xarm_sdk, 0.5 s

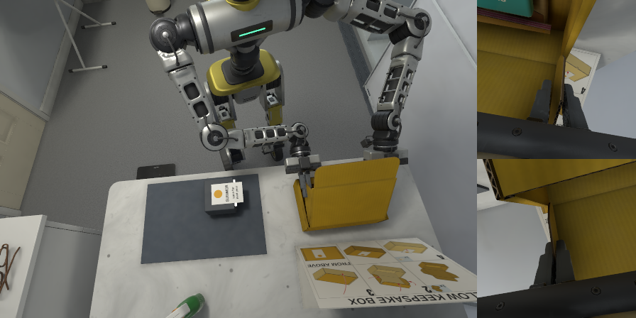R 512 44 146, 96 -20 -19, 21 98 1, 2. L 569 283 149, 80 -18 -57, 23 97 2, 16. Base. Camera 656 -167 910, -40 4 -91, 29 95 -8
right.set_servo_cartesian([512.0, 44.3, 146.2, 178.5, 78.8, 166.4])
right.set_gripper_position(18)
left.set_servo_cartesian([568.6, 282.6, 148.9, 177.9, 55.5, 164.7])
left.set_gripper_position(126)
base.move(0.0, 0.0, 0.0)

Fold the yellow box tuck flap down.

right.set_servo_cartesian([512.8, 43.4, 142.6, 182.2, 77.9, 169.8])
right.set_gripper_position(2)
left.set_servo_cartesian([545.5, 290.8, 167.1, 178.3, 54.0, 163.4])
left.set_gripper_position(190)
